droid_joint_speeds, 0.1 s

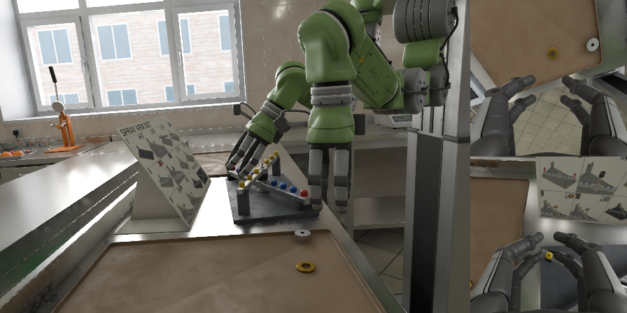R joints -53 29 33 47 123 99 -76, 562 259 142, 60 6 -80, 10 -99 0, 15, tips 18 -15 146, 18 16 147, -18 15 147, -18 -16 146. L joints 46 -2 79 39 114 155 136, 401 529 147, 0 0 -100, -37 -93 0, 41, tips 19 28 146, 18 -29 146, -18 -29 146, -18 29 146. Torso joints 738. Base. Camera 537 1016 327, 3 -98 -20, -100 -2 -7

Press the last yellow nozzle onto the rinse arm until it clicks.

[0.00, 0.00, 0.00, 0.00, 0.00, 0.00, 0.00, 0.95, 0.000, 0.021, 0.000, 0.000, -0.019, 0.000, 0.000, -0.019, 0.000, 0.000, 0.019, 0.000, 0.00, 0.00, 0.00, 0.00, 0.00, 0.00, 0.00, 0.67, 0.000, 0.000, 0.000, 0.000, 0.000, 0.000, 0.000, 0.000, 0.000, 0.000, 0.000, 0.000, 0.000, 0.000, 0.000, 0.00]
